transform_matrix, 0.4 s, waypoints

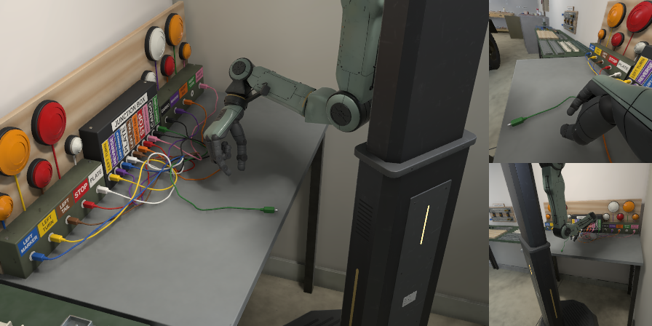R 282 214 73, -48 -1 -88, -1 100 0, 10, tips 19 36 149, 20 78 150, 8 53 89, -13 48 79. Base. Camera -790 863 880, 71 -45 -54, -54 -84 -1
matrix: -0.876 -0.014 -0.482 0.282 -0.012 1.000 -0.007 0.214 0.482 0.000 -0.876 0.073; gripper: 0.010; thumb: 0.019 0.036 0.149; index: 0.020 0.078 0.150; middle: 0.008 0.053 0.089; ring: -0.013 0.048 0.079
base: 0.000 0.000 0.000

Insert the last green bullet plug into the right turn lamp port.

matrix: -0.794 -0.473 -0.383 0.211 -0.426 0.881 -0.204 0.221 0.434 0.001 -0.901 0.065; gripper: 0.011; thumb: 0.019 0.036 0.148; index: 0.020 0.077 0.150
